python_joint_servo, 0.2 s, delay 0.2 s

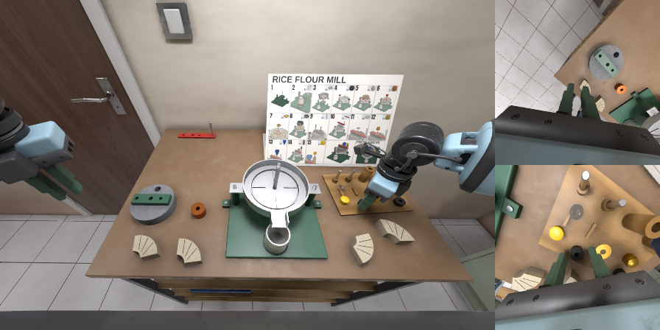R joints 127 63 -115 111 -90 75 0, 456 -340 37, 0 0 -100, 73 -68 0, 42. L joints 149 73 -108 126 -73 97 83, 375 339 201, 0 0 -100, 51 -86 0, 15. Torso joints 427. Base. Head 0 47. Camera 183 0 476, 68 0 -73, 0 -100 0
right.servo_j([2.216, 1.097, -2.014, 1.939, -1.564, 1.309, 0.001])
right.gripper.move(0.042)
left.servo_j([2.604, 1.275, -1.883, 2.194, -1.274, 1.685, 1.451])
left.gripper.move(0.015)
torso.move(0.427)
base.move(0.000, 0.000, 0.000)
head.move(0.000, 0.819)

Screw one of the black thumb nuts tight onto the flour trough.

right.servo_j([2.194, 1.094, -2.019, 1.934, -1.582, 1.288, 0.006])
head.move(-0.001, 0.816)
